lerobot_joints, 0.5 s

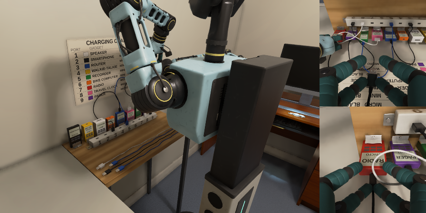R joints 92 47 -102 103 68 -65 -35, 563 -184 122, 42 3 -91, -12 99 -3, 27, tips 19 -22 131, 19 22 131, -19 8 130, -19 -8 130. L joints 150 6 -115 98 125 -72 -5, 428 -27 357, 40 6 -91, -14 99 0, 17, tips 18 16 131, 19 -17 131, -19 -15 130, -19 12 129. Torso joints 691. Base. Camera -322 557 579, 68 -60 -42, -65 -76 5
{"right_j1.pos": 92.2, "right_j2.pos": 47.3, "right_j3.pos": -102.4, "right_j4.pos": 102.6, "right_j5.pos": 67.8, "right_j6.pos": -64.7, "right_j7.pos": -35.4, "right_grip.pos": 24, "right_thumb_x.pos": 18.6, "right_thumb_y.pos": -21.7, "right_thumb_z.pos": 130.8, "right_index_x.pos": 18.6, "right_index_y.pos": 21.8, "right_index_z.pos": 131.1, "right_middle_x.pos": -18.6, "right_middle_y.pos": 8.3, "right_middle_z.pos": 130.4, "right_ring_x.pos": -18.6, "right_ring_y.pos": -8.0, "right_ring_z.pos": 130.4, "left_j1.pos": 149.8, "left_j2.pos": 5.7, "left_j3.pos": -115.1, "left_j4.pos": 97.7, "left_j5.pos": 124.8, "left_j6.pos": -71.7, "left_j7.pos": -5.3, "left_grip.pos": 15, "left_thumb_x.pos": 18.5, "left_thumb_y.pos": 16.2, "left_thumb_z.pos": 131.1, "left_index_x.pos": 18.6, "left_index_y.pos": -16.6, "left_index_z.pos": 131.0, "left_middle_x.pos": -18.6, "left_middle_y.pos": -15.4, "left_middle_z.pos": 130.4, "left_ring_x.pos": -18.6, "left_ring_y.pos": 11.5, "left_ring_z.pos": 129.1, "t1.pos": 691.3, "forward.pos": 0.0, "left.pos": 0.0, "turn_left.pos": 0.0}

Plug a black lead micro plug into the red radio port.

{"right_j1.pos": 91.2, "right_j2.pos": 46.7, "right_j3.pos": -102.7, "right_j4.pos": 101.6, "right_j5.pos": 67.6, "right_j6.pos": -64.1, "right_j7.pos": -35.7, "right_grip.pos": 25, "right_thumb_x.pos": 18.6, "right_thumb_y.pos": -21.7, "right_thumb_z.pos": 130.9, "right_index_x.pos": 18.6, "right_index_y.pos": 21.7, "right_index_z.pos": 131.2, "right_middle_x.pos": -18.6, "right_middle_y.pos": -6.1, "right_middle_z.pos": 123.0, "right_ring_x.pos": -18.6, "right_ring_y.pos": 5.2, "right_ring_z.pos": 124.0, "left_j1.pos": 149.5, "left_j2.pos": 5.5, "left_j3.pos": -115.2, "left_j4.pos": 97.2, "left_j5.pos": 124.8, "left_j6.pos": -71.7, "left_j7.pos": -5.6, "left_grip.pos": 15, "left_thumb_x.pos": 18.5, "left_thumb_y.pos": 16.2, "left_thumb_z.pos": 131.2, "left_index_x.pos": 18.6, "left_index_y.pos": -16.3, "left_index_z.pos": 131.1, "left_middle_x.pos": -18.6, "left_middle_y.pos": 0.8, "left_middle_z.pos": 123.5, "left_ring_x.pos": -18.6, "left_ring_y.pos": -2.5, "left_ring_z.pos": 123.0, "t1.pos": 690.8, "forward.pos": 0.0, "left.pos": -0.1, "turn_left.pos": 0.0}
